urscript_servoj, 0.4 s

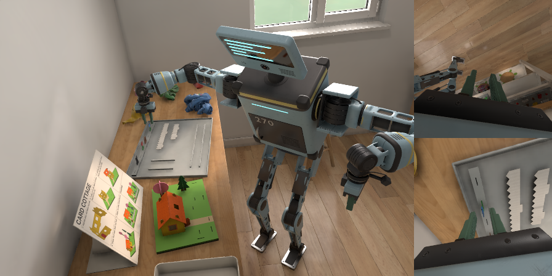R joints 123 110 -105 74 -88 81 -70, 208 -774 76, 3 2 -100, -55 84 0, 30. L joints 125 93 -97 132 -89 92 -51, 331 417 152, 0 0 -100, 100 0 0, 30. Torso joints 417. Base. Camera 1228 553 1036, -62 -54 -57, -60 79 -10
servoj([2.1405, 1.9223, -1.8345, 1.2842, -1.5367, 1.4061, -1.2183]) # right
rq_move(185) # right
servoj([2.1761, 1.6232, -1.6898, 2.3003, -1.5528, 1.6088, -0.8940]) # left
rq_move(186) # left
set_torso([0.417])
set_base([0.000, 0.000, 0.0000])

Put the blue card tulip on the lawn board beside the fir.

servoj([2.1530, 1.8979, -1.9441, 1.2486, -1.5009, 1.3074, -1.2348]) # right
servoj([2.1817, 1.6251, -1.6839, 2.3017, -1.5477, 1.6148, -0.8942]) # left
set_torso([0.415])
set_base([0.000, 0.000, -0.0003])
